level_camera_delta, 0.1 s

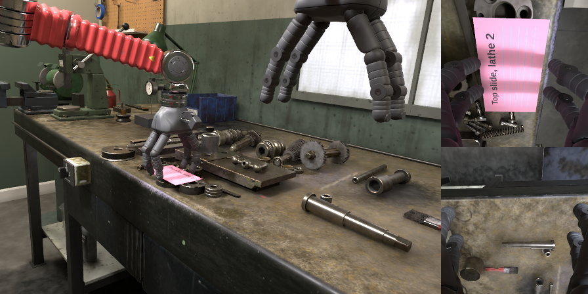R 126 35 408, 0 100 0, -67 0 74, 126, tips 18 -74 147, 18 74 147, -18 74 147, -18 -74 147. L -100 251 785, 0 100 0, -74 0 -67, 74, tips 18 45 147, 18 -46 147, -18 -46 147, -18 45 147. Camera 287, 1 24 97, 100 -6 0

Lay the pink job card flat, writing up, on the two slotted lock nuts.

R500500500500500500500 L500500500500500500499t500500500i500501500m500501500r500501500
